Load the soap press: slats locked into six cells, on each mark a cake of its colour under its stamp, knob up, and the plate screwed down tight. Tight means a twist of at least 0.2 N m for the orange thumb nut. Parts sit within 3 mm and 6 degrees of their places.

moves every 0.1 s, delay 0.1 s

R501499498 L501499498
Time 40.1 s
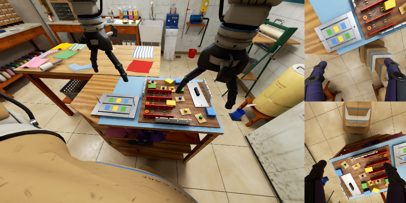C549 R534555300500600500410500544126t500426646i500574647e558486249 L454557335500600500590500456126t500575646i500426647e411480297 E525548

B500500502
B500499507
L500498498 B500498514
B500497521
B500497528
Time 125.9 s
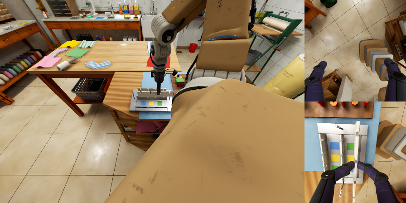C550 R504605351501600500496500400000t500493646i500509646e542494346 L385556195500600500551500586126t500575646i500426647e418479149 E440550

R494535494
R497531496
R500523498
R501514499
hold
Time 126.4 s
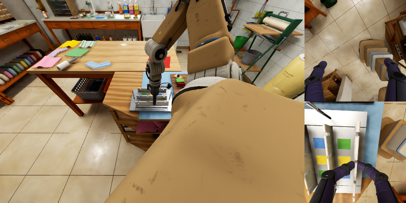C550 R500621348500600500496500400000t500493646i500509646e531506354 L385556195500600500551500586126t500575646i500426647e418479149 E440550

hold
R500498499
hold
R500499499500500501500
R500500499498500502500
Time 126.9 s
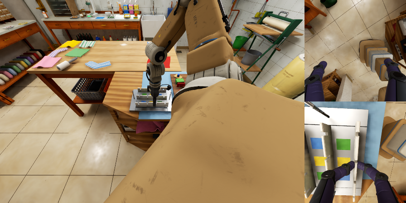C550 R500623348499600500497500400000t500493646i500509646e531507355 L385556195500600500551500586126t500575646i500426647e418479149 E440550

R500501499497500503500
R500501500497499504500
R500502500497499504500
R501503499
R501503499
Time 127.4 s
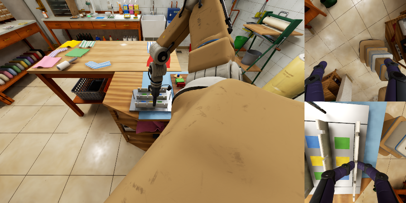C550 R499625348494600495497495400000t500493646i500509646e536509356 L385556195500600500551500586126t500575646i500426647e418479149 E440550

R501503499
R500503499
R500503499
hold
R501500499
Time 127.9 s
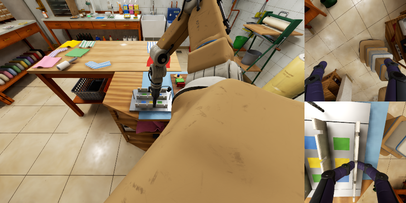C550 R499627348494600495497495400000t500493645i500509646e536511357 L385556195500600500551500586126t500575646i500426647e418479149 E440550

hold
hold
R501499499
hold
hold
hold
R501498499
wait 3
Rt500515493i500476487
Rt500507497i500488495
Rt500499500i500500501
Rt500498500i500502500
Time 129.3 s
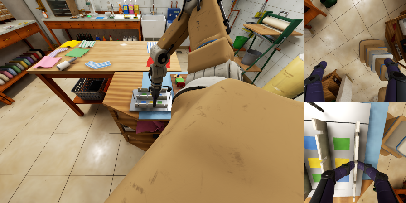C550 R500627348494600495497495400000t500492646i500509646e536511356 L385556195500600500551500586126t500575646i500426647e418479149 E440550

Rt500496500i500504500
Rt500492499i500508499
Rt500491500
Rt500495500i500504500
hold
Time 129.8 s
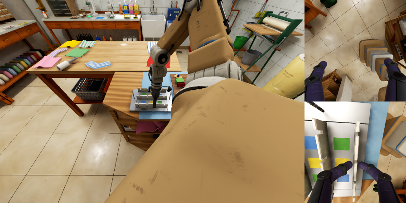C550 R500627348494600495497495400015t500484646i500516646e536511356 L385556195500600500551500586126t500575646i500426647e418479149 E440550

R500495499
R500490499
R502479500
R504467502
R509460507
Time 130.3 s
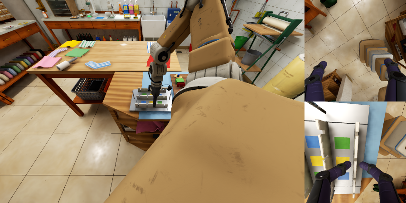C550 R500623348494600495497495400018t500483646i500517647e538509355 L385556195500600500551500586126t500575646i500426647e418479149 E440550

R516459514500500499500
R526469524
R535483531501500498500e522488485
R543494531e520492487
R549497525501499498500
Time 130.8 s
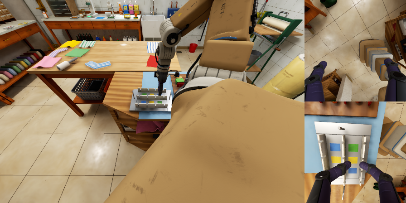C550 R510607358494600495497495400018t500483646i500517647e552498346 L385556195500600500551500586126t500575646i500426647e418479149 E440550

R554498515502499498500
R557498506
R557498498502500498500
R556498494
R555499492501500498500
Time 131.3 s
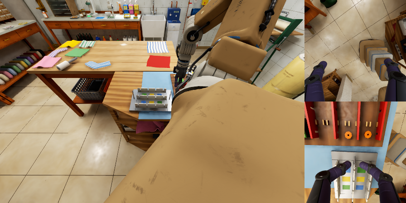C550 R540606365497600498498498400018t500483646i500517647e565493335 L385555195500600500551500586126t500575646i500426647e418479149 E440550

R556499492501500498500
R557500494501499498500
R555501498501499498500
R546509501
R531520501501500499500
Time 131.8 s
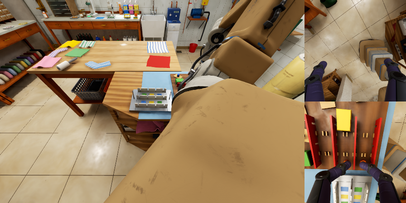C550 R566607363499600499499499400018t500483646i500517647e571492328 L385556195500600500551500586126t500575646i500426647e418479149 E440550

R519524500
R508519500501500499500
R502511499
R500503498
hold
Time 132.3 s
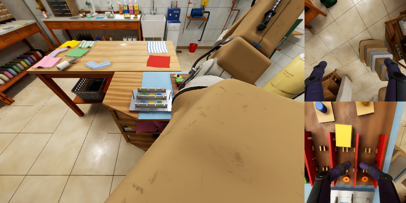C550 R574617363499600500499500400018t500483646i500517647e574499331 L384556195500600500551500586126t500575646i500426647e417479149 E440550

hold
R500500498
R500505498
R501511498
R501518498
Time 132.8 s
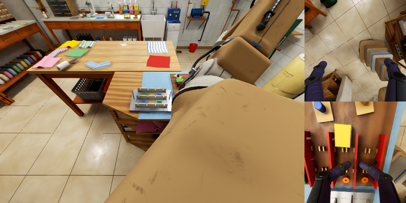C550 R575618363500600500499500400018t500483646i500517647e575500332 L385556195500600500551500586126t500575646i500426647e418479149 E440550

R500522498
R500519498
R501513498
R500506498
hold
